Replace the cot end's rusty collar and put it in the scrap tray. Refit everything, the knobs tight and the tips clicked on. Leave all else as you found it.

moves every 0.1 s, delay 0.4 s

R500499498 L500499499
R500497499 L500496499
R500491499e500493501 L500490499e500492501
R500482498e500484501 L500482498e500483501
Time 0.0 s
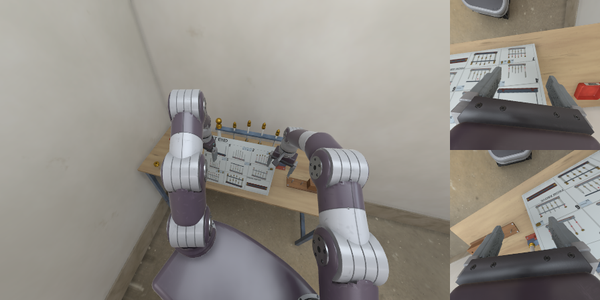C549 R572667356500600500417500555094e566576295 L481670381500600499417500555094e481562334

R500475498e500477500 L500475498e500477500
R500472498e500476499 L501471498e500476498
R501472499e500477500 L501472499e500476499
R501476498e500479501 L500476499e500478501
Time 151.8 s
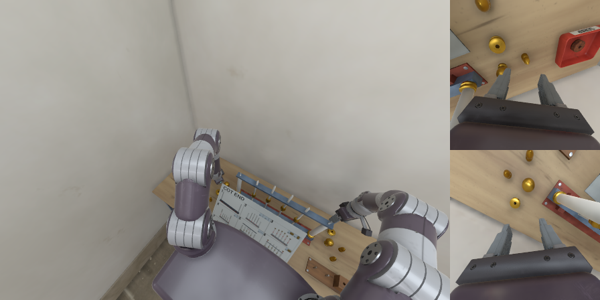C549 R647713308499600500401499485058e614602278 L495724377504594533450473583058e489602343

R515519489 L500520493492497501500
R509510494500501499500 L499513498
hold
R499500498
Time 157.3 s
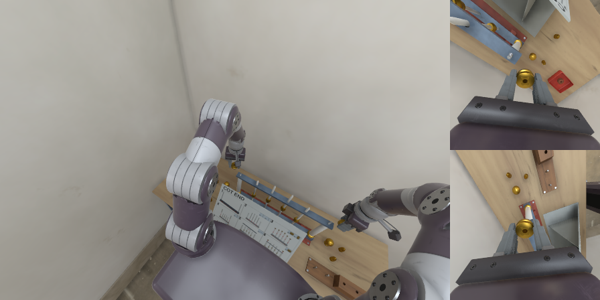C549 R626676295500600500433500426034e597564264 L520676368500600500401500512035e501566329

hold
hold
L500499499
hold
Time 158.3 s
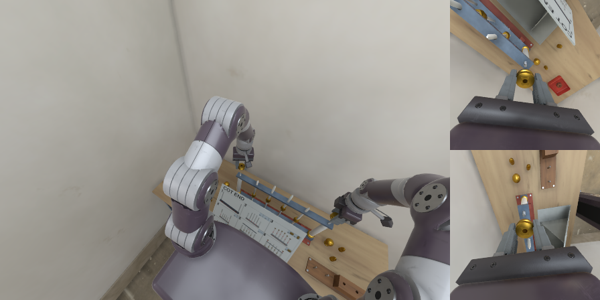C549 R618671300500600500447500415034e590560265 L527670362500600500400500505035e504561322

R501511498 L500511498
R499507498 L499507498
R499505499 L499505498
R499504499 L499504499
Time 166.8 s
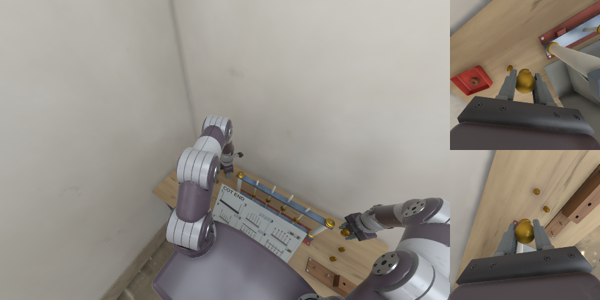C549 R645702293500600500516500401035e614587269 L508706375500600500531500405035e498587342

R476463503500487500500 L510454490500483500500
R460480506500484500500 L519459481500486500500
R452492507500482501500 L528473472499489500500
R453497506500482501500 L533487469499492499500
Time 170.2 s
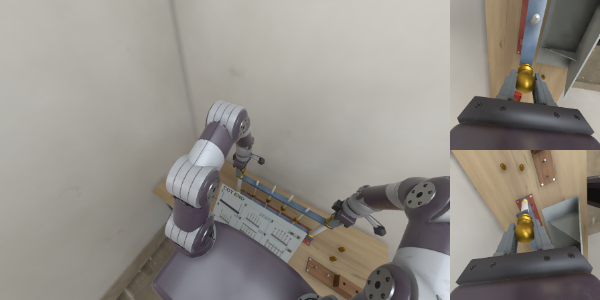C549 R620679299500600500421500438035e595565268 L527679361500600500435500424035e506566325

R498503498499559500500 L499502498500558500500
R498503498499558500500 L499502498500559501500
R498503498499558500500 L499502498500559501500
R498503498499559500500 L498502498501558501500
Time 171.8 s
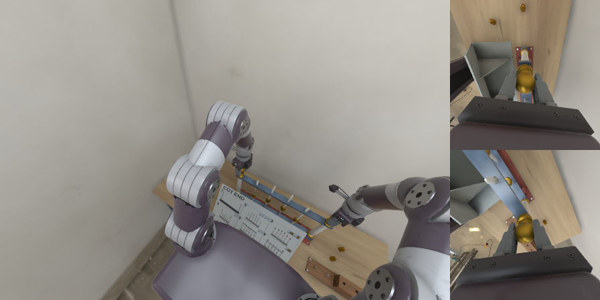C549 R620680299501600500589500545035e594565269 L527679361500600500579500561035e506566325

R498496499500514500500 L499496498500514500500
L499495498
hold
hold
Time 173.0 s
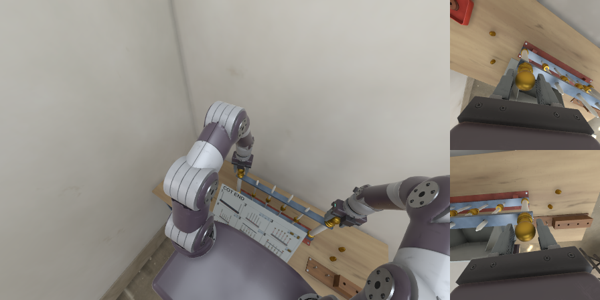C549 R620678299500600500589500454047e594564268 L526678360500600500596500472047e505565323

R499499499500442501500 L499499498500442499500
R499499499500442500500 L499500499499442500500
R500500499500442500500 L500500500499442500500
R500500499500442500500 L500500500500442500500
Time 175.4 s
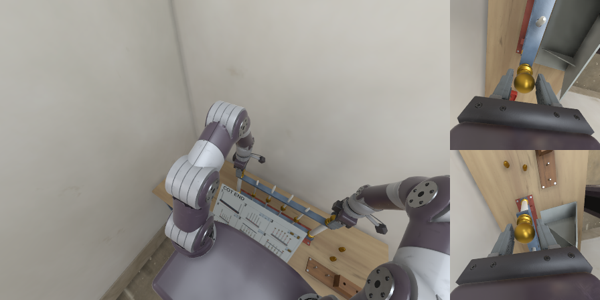C549 R620679299500600500445500417047e594564268 L526679360500600500461500408047e506565324

R500500499500455501500 L499499499500455500500
R499499499500477500500 L499499499500477500500
hold
R499499499
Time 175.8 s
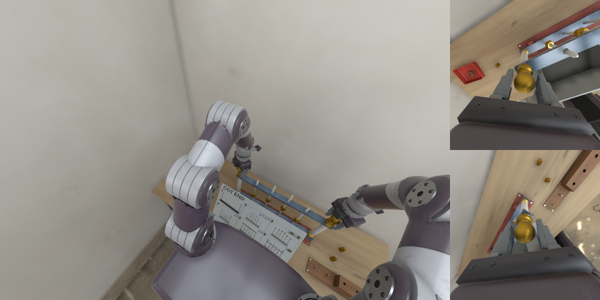C549 R620679299500600499525499403047e594564268 L526679360500600500543500410047e506566324

R499500499501500500460 L499499499500501500460
R500500499501500500460 L500499499500500500460
R500499499500500500460 L500499499500500500460
R499499500500501500490 L500499499500500499490
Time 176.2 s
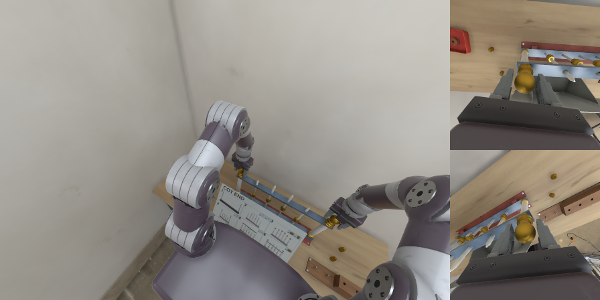C549 R620679299501600499562499421047e594564269 L526679360500600500576500435047e506566324

R499499500500513500490 L500499499501513499490
R499499500500535500490 L500500499501535500490
R499499499500551500500 L500500499500551500500
R500499499500557500500 L500500499500557501500
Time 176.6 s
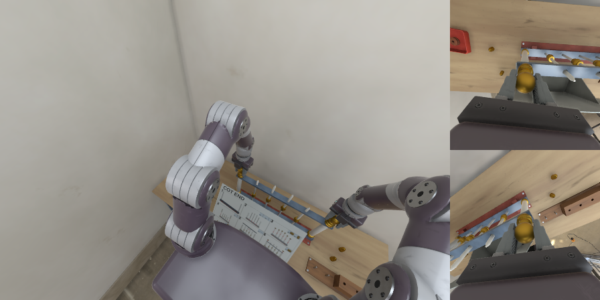C549 R620679299501600500562500421035e594564268 L526679360500600500576500435035e506566324

R500499499500559500500 L500500499501559501500
R500499499500559500500 L500500499501559500500
R500499499500558500500 L500500498501558500500
R500499498500558499500 L500500498501559500500
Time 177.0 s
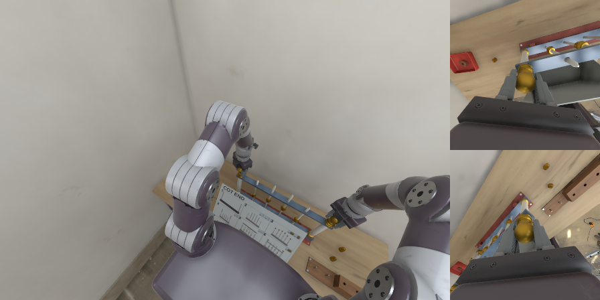C549 R620679299500600500524500403035e595564268 L526679360501600500542500409035e506566324

R499499498500558499500 L500500498501559500500
R499499498500558500500 L500500498501559500500
R499499497500558500500 L500500497501558500500
R499499497500558500500 L500500497501558499500
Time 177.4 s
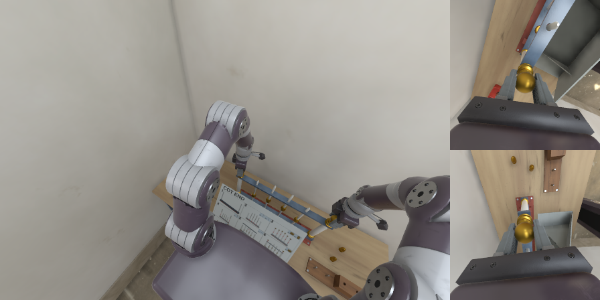C549 R620679299500600500444500417035e595564268 L526679360500600499461499408035e506566324

R499499497500558500500 L499500497501559499500
R498499497500558500500 L499500497501559499500
R498499497500558500500 L499500497501559500500
R498499497499558500500 L499500497500558500500
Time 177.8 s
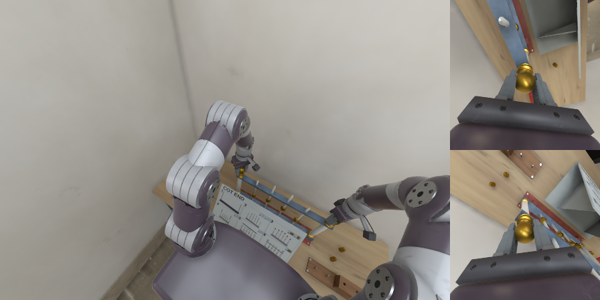C549 R620679299500600500401500486035e594564268 L526679360500600500406499467035e506566324

R497499497499558500500 L498500497500558500500
R497499498499558499500 L498500497500559500500
R497499498499558499500 L498500497500559501500
R497499498500558500500 L497500497501558501500
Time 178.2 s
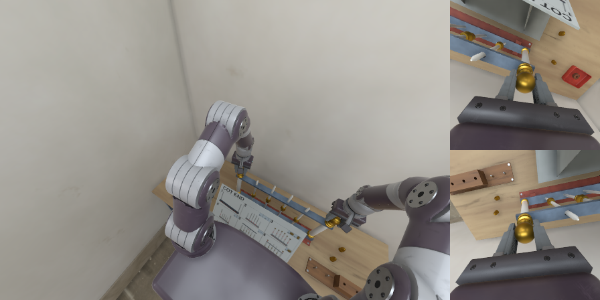C549 R620679299500600500423500564035e594564268 L526679360500600501412500548035e505565324

R497499498500559500500 L497500498501558501500
R497499499500558500500 L497500498501559501500
R497499499500558500500 L497500498501559500500
R497499499500558500500 L498500499501559500500
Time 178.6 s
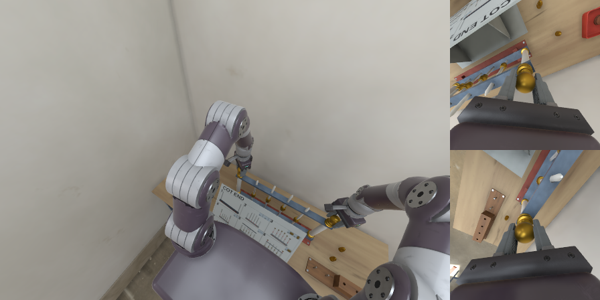C549 R620679299500600500496500600035e594564268 L526679360501600500477500597035e505566324

R497499499499558500500 L498500499501559500500
R498499500499558500500 L498500499501558500500
R498499500500558500500 L498500499501558500500
R498499500500558500500 L498500500501558499500
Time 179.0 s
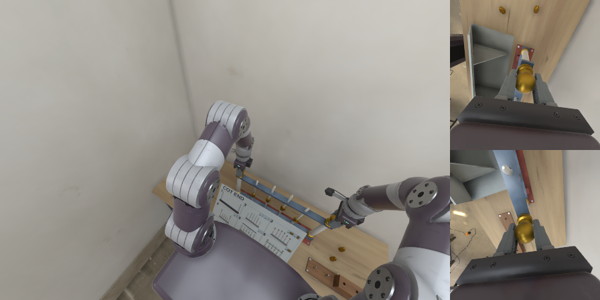C549 R620679299500600500572500570035e594565268 L526679360500600499557500582035e505566325

R498499500500546500500 L499500500501545499500
R499499500500524500500 L499500500501523499500
hold
R499499500 L499499499500501500500
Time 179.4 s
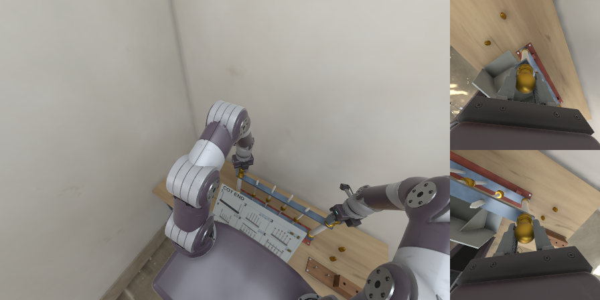C549 R620679299500600500600500493035e594565268 L526679360500600500599500513035e506566325

hold
hold
hold
R499499500500500500512 L499499499500500499511
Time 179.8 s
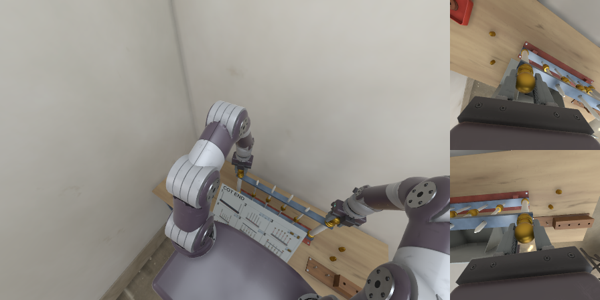C549 R620679299500600500588500453035e594565269 L526679361500600500596500472035e506566325

hold
hold
hold
R499499499500487500500 L500500500500487500500
R499499499500465500500 L500500499500465500500
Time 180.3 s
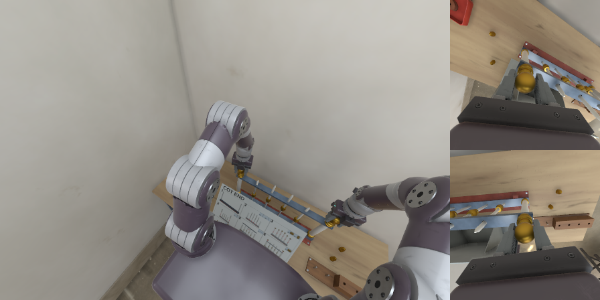C549 R620679299500600500588500453035e594565268 L526679360500600500596500471047e506566325

R499499499500449500500 L499499499499449500500
R500499499500443500500 L499499499499443500500
R500499499500442500500 L499499499500442500500
R499500499500442500500 L500499499500442500500
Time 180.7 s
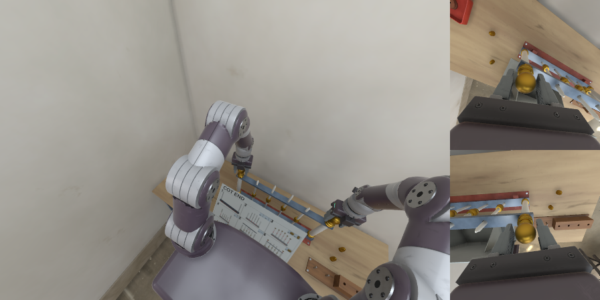C549 R620679299500600500591500459047e594565268 L526679360501600500597499478046e506566325

R499500499500442501500 L500499499500442499500
R500499499500442501500 L499499499499442499500
R500499499500442501500 L499499499499442500500
R499499499500442500500 L499499499499442500500
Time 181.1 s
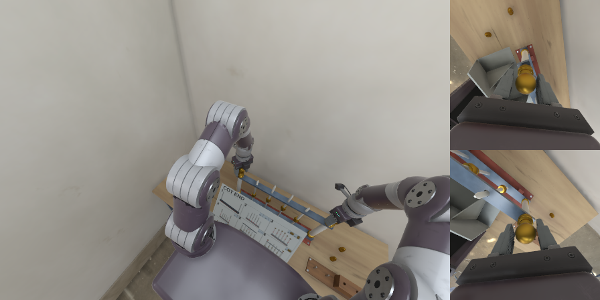C549 R620679299500600500594500535047e594565268 L526679360500600500585500552046e506566325

R499499499500442500500 L500500499500442500500
R499499499500442501500 L499500499500442500500
R500499499500442501500 L499499499500442500500
R500499499500442500500 L500499499499442499500
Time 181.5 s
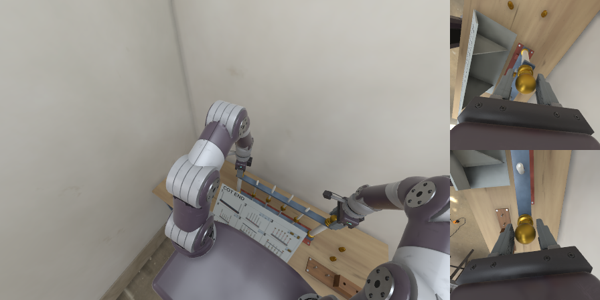C549 R620679299500600499537500593047e594565269 L526679360500600500518500598046e506566325

R499499499501442500500 L500499499500442499500
R499499499500442501500 L499499500500442499500
R500499499500442500500 L499499499500442499500
R500500499500442500500 L500499499499442499500
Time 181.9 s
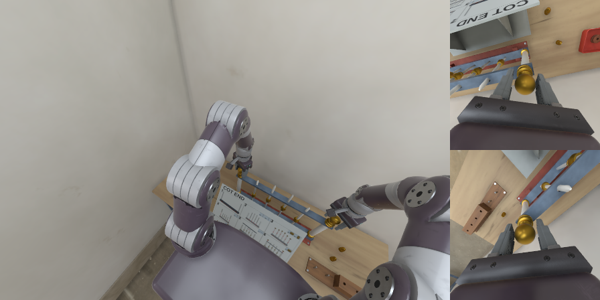C549 R620679299500600499456500590047e594565269 L526679360500600500439500579046e506566325

R499500499500442500500 L500499499499443500500
R499499499500442500500e500501502 L499499500499443500500e499503498
R499499499500442500500 L499499499500442500500
R499499499500442501500 L499499499500442499500
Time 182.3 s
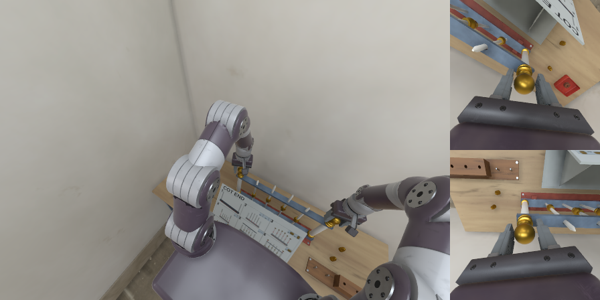C549 R620679299500600500404500527047e594565268 L526679360500600501400500508046e506565325

R500499499500442501500 L500499499500442499500
R500499499500442500500 L500500499500442500500
R499499499501442500500 L500499499500442500500
R499499499501442500500 L500499500500442499500
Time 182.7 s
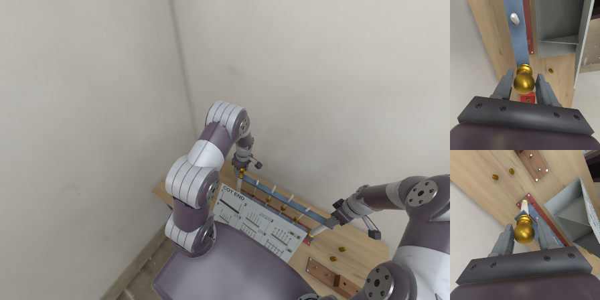C549 R620679299500600500415500447047e594564269 L526679360500600500427500432046e506566324

R499499499500442500500 L499499499500442499500
R500499499500442500500 L499499499499442500500
R500499500500455500500 L499499499499454500500
R500500499500477500500 L499499499500476500500
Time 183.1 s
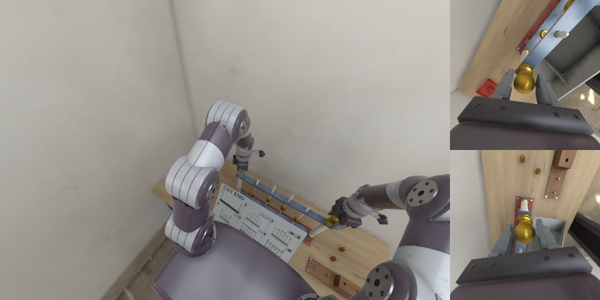C549 R620679299500600500483500401047e594564268 L526679360500600500502500400046e506565324

hold
R499499499 L500499499
R499499499500500500460 L500500499500500500460
R499499499500500500460 L500499499500500500460
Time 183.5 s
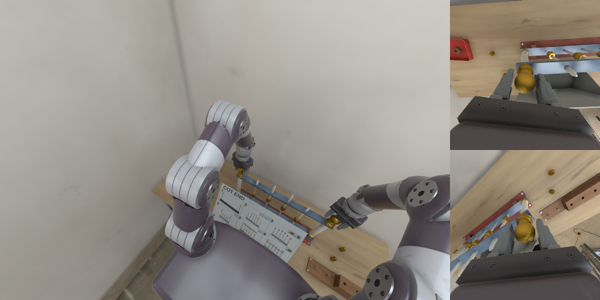C549 R620679299500600500557500418047e594564269 L526679360500600500572500430046e506566324

R499499499500500500461 L499499499500500500464
hold
R499499500500513500500 L500499499500513500500
R499499500500535500500 L500499499500535500500
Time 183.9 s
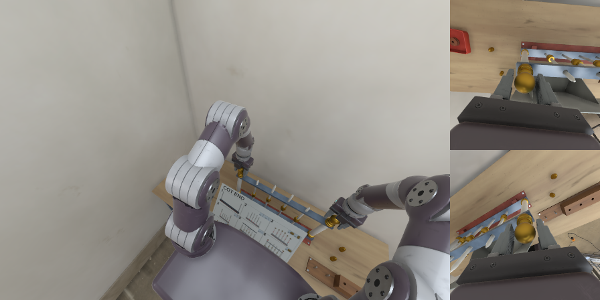C549 R620679299500600499561499421039e594564269 L526679360500600500576500435036e506565324

R499499499500551500500 L500499499501552500500
R500499499500557499500 L500499499501558500500
R500499499500559499500 L500499499501558500500
R500499499500558499500 L500499499501558500500
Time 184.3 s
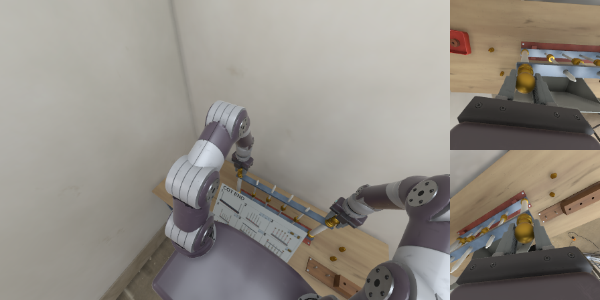C549 R620679299500600499556499417035e594564269 L526679360500600500571500430035e506565324

R500499499500558500500 L500499498501558500500
R499499498500558500500 L500499498501558500500
R499499498500558500500 L500499498501558500500
R499499498500558500500 L500499498502558500500
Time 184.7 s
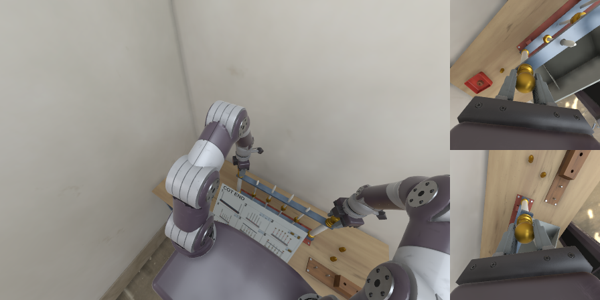C549 R620679298500600500482500402035e595564268 L526679360500600500502500400035e506565324

R499499498500559500500 L500499497501559500500
R499499497500559499500 L500499497501559499500
R499499497500558499500 L499499497500558499500
R498499497500558499500 L499499497500558500500
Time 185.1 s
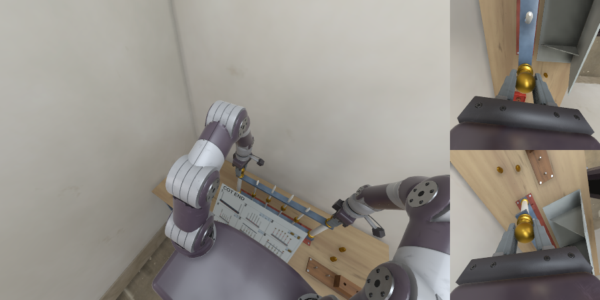C549 R620679298500600500415500447035e594564268 L526679360500600499427499431035e506565324

R498499497500558499500 L499499497500558500500
R498499497499558500500 L499499497500558500500
R498499497499558500500 L498499497500557500500
R497499498499558499500 L498499497501557500500
